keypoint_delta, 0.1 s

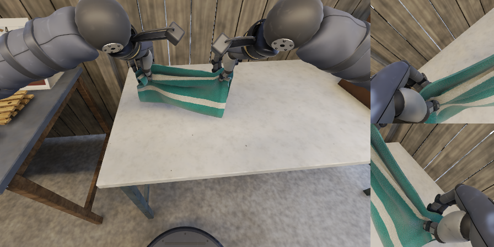R 104 245 395, -2 98 21, -34 -20 92, 1, tips 17 43 124, 24 60 125, 9 59 124, -10 43 56, -22 42 51. L -100 244 403, 2 98 21, 0 21 -98, 4, tips 12 -40 124, 18 -59 125, 2 -59 127, -13 -51 122, -28 -53 110. Base. Head 0 49. Camera 486, 0 75 66, 100 0 0

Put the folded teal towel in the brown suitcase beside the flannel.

R502500500498499504502501496t504539476i496479491m496485493r500500500l500500500 L500500500499499504499501496t509461477i503523490m503514493r500500500l500500500 B500500458
